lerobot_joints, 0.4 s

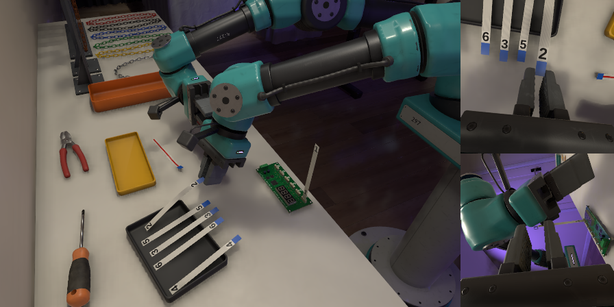R joints 7 72 36 66 100 159, 781 -140 138, -16 99 1, 2 1 -100, 20. L joints -16 69 52 138 -51 55, 811 -39 69, 38 13 -92, 30 -95 -1, 10. Camera 912 395 517, -23 -72 -66, -95 30 1
{"right_j1.pos": 7.5, "right_j2.pos": 71.7, "right_j3.pos": 36.1, "right_j4.pos": 66.0, "right_j5.pos": 99.6, "right_j6.pos": 159.3, "right_grip.pos": 21, "left_j1.pos": -16.4, "left_j2.pos": 68.7, "left_j3.pos": 51.9, "left_j4.pos": 138.0, "left_j5.pos": -51.4, "left_j6.pos": 54.6, "left_grip.pos": 11}

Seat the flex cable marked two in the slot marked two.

{"right_j1.pos": 1.6, "right_j2.pos": 70.0, "right_j3.pos": 44.9, "right_j4.pos": 67.7, "right_j5.pos": 91.7, "right_j6.pos": 154.9, "right_grip.pos": 21, "left_j1.pos": -13.4, "left_j2.pos": 53.4, "left_j3.pos": 75.1, "left_j4.pos": 135.8, "left_j5.pos": -34.8, "left_j6.pos": 40.5, "left_grip.pos": 9}
